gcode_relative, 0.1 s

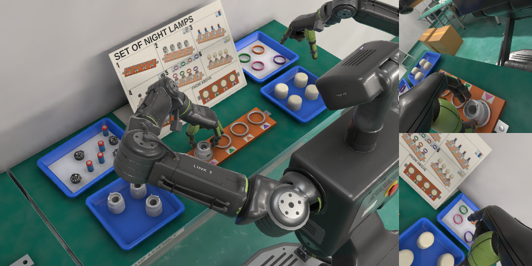R 433 -309 171, -1 0 -100, 98 18 -1, 72, tips 15 -12 123, 15 106 124, 6 43 74, -10 40 66, -21 39 60. L 403 110 66, -2 1 -100, 53 85 0, 39, tips 15 -18 124, 24 -72 126, 7 -72 125, -10 -43 56, -22 -42 50. Base. Camera -256 712 1106, 50 -44 -75, -66 -75 0

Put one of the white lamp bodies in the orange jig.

T1 G91 G1 X0.0 Y0.0 Z0.0 A0.0 B0.0 C0.0 S71.6
T2 G91 G1 X0.0 Y2.0 Z15.8 A0.0 B0.0 C1.2 S67.4
T2 M100 (thumb) 0.0 1.4 0.0
T2 M100 (index) 0.0 -2.2 0.0
T2 M100 (middle) 0.0 -2.2 -0.1
T2 M100 (ring) 0.0 0.1 1.2
T2 M100 (little) 0.5 0.6 1.6
